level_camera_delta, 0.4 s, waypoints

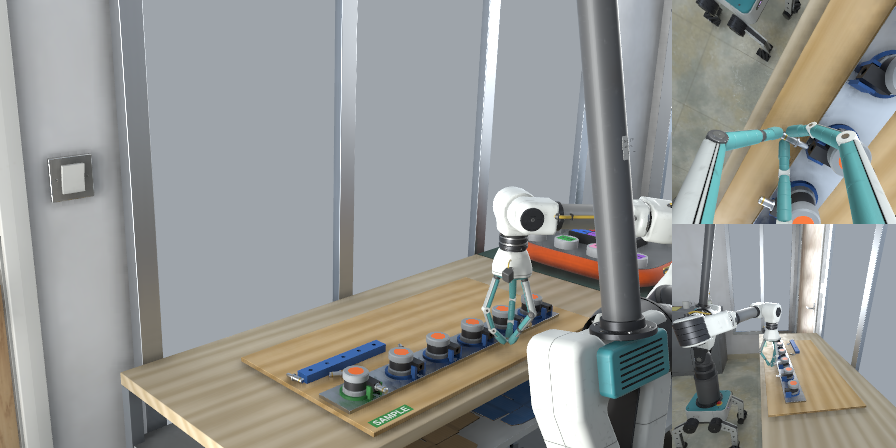R 377 693 1521, 2 100 -2, -66 3 75, 7, tips 0 -8 198, 9 5 199, -9 6 199. Base. Camera 742, 0 28 96, 100 -1 0

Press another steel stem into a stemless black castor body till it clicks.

R492502505502503502493t500509497i483494493m517493493 B500500500
